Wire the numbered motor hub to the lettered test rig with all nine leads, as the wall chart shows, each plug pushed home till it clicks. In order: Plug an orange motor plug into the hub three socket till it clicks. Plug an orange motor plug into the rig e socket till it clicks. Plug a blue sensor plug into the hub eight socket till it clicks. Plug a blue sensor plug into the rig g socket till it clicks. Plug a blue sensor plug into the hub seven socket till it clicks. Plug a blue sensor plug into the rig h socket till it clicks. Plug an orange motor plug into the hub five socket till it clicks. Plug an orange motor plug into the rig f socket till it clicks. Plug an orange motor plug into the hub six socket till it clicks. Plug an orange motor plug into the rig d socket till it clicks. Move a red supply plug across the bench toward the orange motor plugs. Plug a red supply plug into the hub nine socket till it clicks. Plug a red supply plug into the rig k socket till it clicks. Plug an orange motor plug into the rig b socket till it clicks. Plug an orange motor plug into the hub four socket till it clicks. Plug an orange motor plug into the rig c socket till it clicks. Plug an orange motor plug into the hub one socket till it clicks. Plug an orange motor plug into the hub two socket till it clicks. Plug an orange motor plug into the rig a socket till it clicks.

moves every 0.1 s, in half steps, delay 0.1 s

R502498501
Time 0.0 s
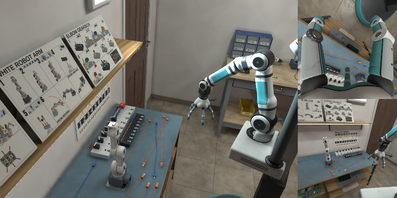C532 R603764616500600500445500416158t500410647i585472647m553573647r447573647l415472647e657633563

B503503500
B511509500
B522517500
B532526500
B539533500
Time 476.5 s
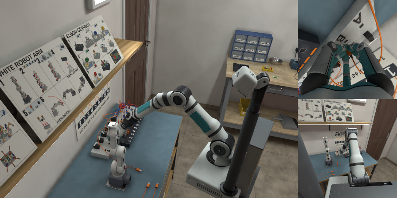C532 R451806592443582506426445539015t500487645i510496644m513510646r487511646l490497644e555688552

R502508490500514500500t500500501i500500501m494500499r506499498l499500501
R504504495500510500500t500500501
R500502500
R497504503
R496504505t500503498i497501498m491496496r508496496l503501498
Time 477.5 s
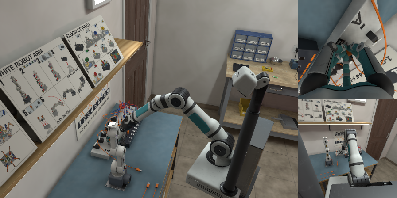C532 R449809593443582511429445544016t500486645i511496644m514511646r487511646l489496644e553691552

R501502503t500501500
R504504501t500503498i496501498m492496496r508496496l503501498
hold
R504504500t500503499l503501499
R504506500t500500501i499500500m494499498r506499498l499499501
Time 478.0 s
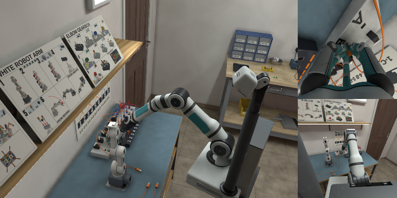C532 R449810593443581511429445544015t500488644i511496644m513511646r487511646l490497643e553691552

R503506497498500499500
R504502495495498492500
R502496494493496484500r506498498
R501492496490496477500t500503498i496501498m492495496r508496496l503501498
R503492497487496472500
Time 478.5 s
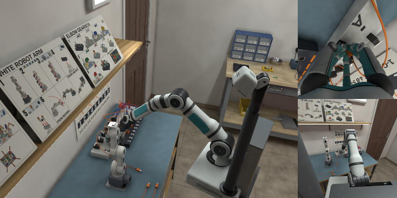C532 R449810592452588505423455545016t500487645i511497645m514512646r487511646l489497644e552693552

R503494499487496472500i497501498
R503496499487494473500t500499500i501499500m494499498r506499498l499499501
R500496500487488473500l499499501
R502498501489484474500
R502500501490486477500
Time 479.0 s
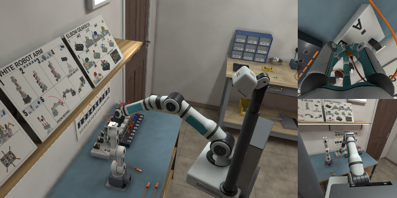C532 R449809591476597492411482542016t500487645i511496644m514511646r487511646l489496644e546703555

R501500498492492482500t500503499i497501499m492496497r508496497l503501499
R501500496495506490500
R502502494499516497500
R504502495500518500500r508496497
R504504495500514500500t500502499i497501499
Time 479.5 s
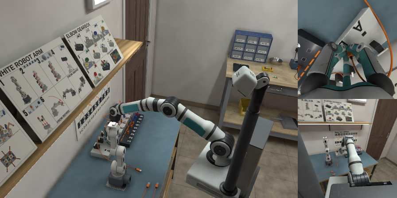C532 R450809591484598489412491547015t500488645i510497644m513510646r487511646l490497644e544708556

R503504499500500500500m492497497
R502502501497488501500
R502502501497490501500l502500499
hold
Rt500503499
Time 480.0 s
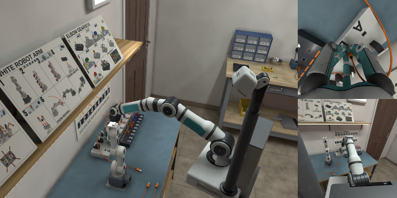C532 R450809591485598488411491544014t500488645i509497644m513510646r487511646l490497644e544708556

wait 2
Ri497501498m491496496r509495496l503501498
R501504496500498500500
R502504494500494500500
R502504494500490500500l503500499
R506506496500490500500
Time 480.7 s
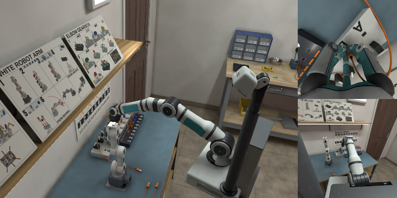C532 R450810591485598488410491542014t500488645i509497644m513510646r486510646l491497643e543709556

R507508498
R504506501497506501500
R499506502497514501500
R498506499500518500500
R498506495500516500500m491497497
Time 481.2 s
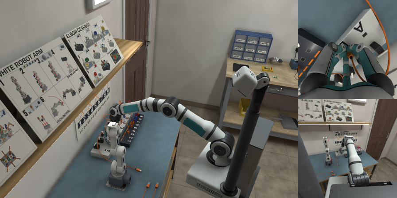C532 R449810591484598488411491545013t500488645i509497644m514509646r487509646l491497644e543709556

R501506496500502500500
R503506497500490500500
Rt500498501i504499503m497501501r504501501l496499503
R503506497497496501500m496502501
Rm495502501r505501501
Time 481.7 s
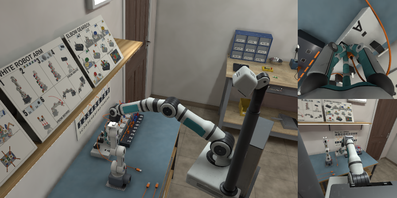C532 R449810591485598489411491545016t500487646i511496645m514510647r486510647l490497645e543709556

Rm494501500r507500500l498499501
R503498499500500500500i501500500m493501499r508500499
R502498501m492501498r509499498
Rm491501498r510499497
Rm490501498r511499497
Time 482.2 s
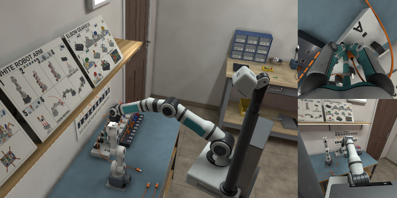C532 R449811591485598488411492544016t500486646i513496647m513511648r486511649l487496647e543709556

R502498501m489501497r512499496
Rr513499496
Rm488501496r513499495
Rm487501496r514499495
Rt500499500i501500500r515499495l499500500
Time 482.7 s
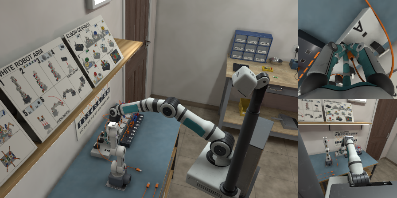C532 R449811591485598488411492544016t500486646i513496647m512512648r486511648l487495647e543709556

R503498499t500496500i504499500m488504496r513502495l496499500
R503498497r514502494
Rr514503494
R501498498m487502495r516502494
R503500499t500497500i503499500m488503495r514504495l497499500
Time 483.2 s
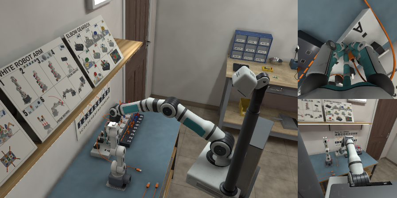C532 R449811590485598488411492544022t500482646i517495646m513516647r487514646l483494647e543709556

R507500498t500499500i502499500m487502495r515503495l498500500
R510498497t500496500i504499500m489504496r513506496l496499500
R508498497t500498500i502499500m488501496r513504496l498499500
R508498497t500495500i505499500m490502495r511506496l495498500
R508498497t500498500i502499500m489500496r511503497l498499500
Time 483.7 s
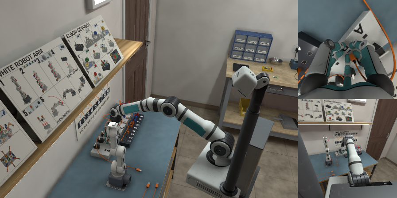C532 R451811590485598488411491544030t500479646i520494646m514521647r488519646l480494647e544707556

R507498498t500496500i505498500m491501496r509505497l495499500
Rt500495500i505498500m493502496r507506497l495498500
R496492505500492500500r506506498
R482486512500482500500m494500497l497499500
R475482516500478500500r506503499
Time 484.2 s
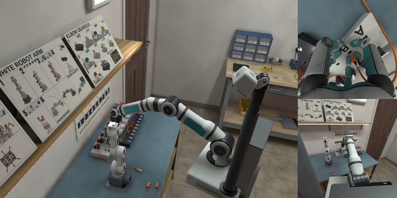C532 R450810590485598488409492540042t500472646i526491646m514526645r487526645l474491646e543709556

R475482516500478500500i501500500m494499499
R485486511500484500500m494498499r506501499
R496492505m495498499r506499499
Rm495497499r504497499
Rm499499500r500498500
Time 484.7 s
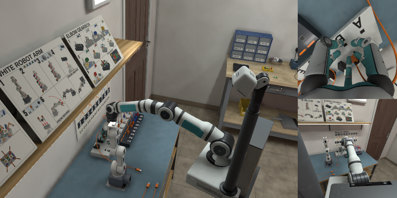C532 R445807593488598486404492528043t500472646i527491646m514525645r487528646l473491646e541717558

Rt500504500i497501500m500497501r496498500l504501500
Ri496501500m500496501r495499500
Rt500505500i496501500l505502500
Rt500505500i496501500m499495500l505502500
Rt500504500i496501500m498495500l505502500
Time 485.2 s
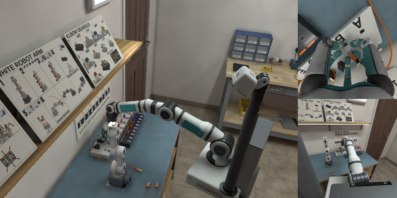C532 R445807593487598486404492528038t500476646i524492646m515521647r482526646l477493647e541716558

Rt500505500i496502500m498496500l505502500
Rt500505500i495502500m497496500l505502500
Ri495502500m497496500r499500500l505502500
Rt500505500i495501500m497496500l505501500
Rt500505500i495501500m497496500l505501500
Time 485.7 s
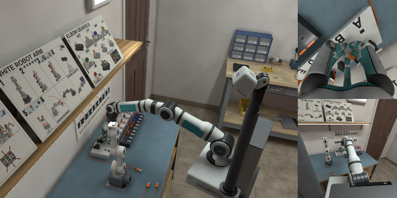C532 R445807593487598486404492528029t500483646i518494647m511515647r481526646l484495647e541716558

Rt500505500i495502500m497496500l506502500
Rt500505500i495502500m497495500r500501501l506502500
Rt500505500i495502500m496495500l506502500
Rt500505499i494502499m496495499r500501500l508502501
Rt500506499i494502499m496495499
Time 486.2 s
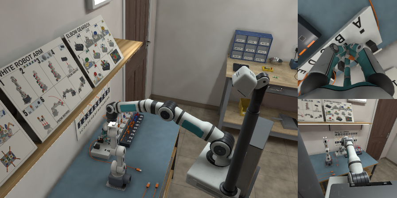C532 R445807593487598486404492528021t500489647i512496648m507510648r480527647l490498648e541716558

Rt500506499i492502501m496493501l507501500
Rt500505499i492502501m496493501r500499500l507501498
Rt500505496i492502494m497494495r503496498l510501494
Rt500507496i490503492m496492493r505494498l512502495
R504500500l512501494
